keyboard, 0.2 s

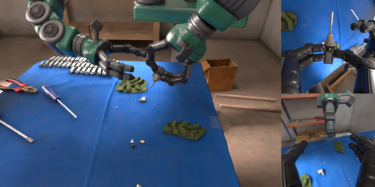R -17 238 491, 93 17 -33, -34 0 -94, 96, tips 0 -57 146, 12 56 146, -12 56 147. L 42 260 463, -51 83 21, -78 -55 29, 17, tips 0 19 130, 12 -15 131, -12 -15 131. Camera 1088, -1 57 82, 100 2 0

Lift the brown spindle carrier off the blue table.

R> a2 r7 w3 k1 l3 x1 L> r9 w2 i3 j7 x15
